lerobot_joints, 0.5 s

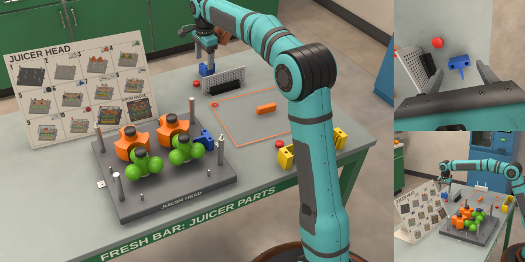R joints 2 21 80 0 78 85, 867 -30 69, 0 0 -100, 100 5 0, 77. Base. Camera -253 559 884, 66 -32 -68, -45 -89 -1
{"j1.pos": 2.1, "j2.pos": 20.9, "j3.pos": 80.2, "j4.pos": -0.2, "j5.pos": 78.3, "j6.pos": 85.1, "grip.pos": 70, "forward.pos": 0.0, "left.pos": 0.0, "turn_left.pos": 0.0}

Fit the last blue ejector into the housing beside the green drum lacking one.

{"j1.pos": 2.2, "j2.pos": 21.4, "j3.pos": 81.7, "j4.pos": 0.3, "j5.pos": 76.9, "j6.pos": 84.3, "grip.pos": 70, "forward.pos": 0.0, "left.pos": 0.0, "turn_left.pos": 0.0}
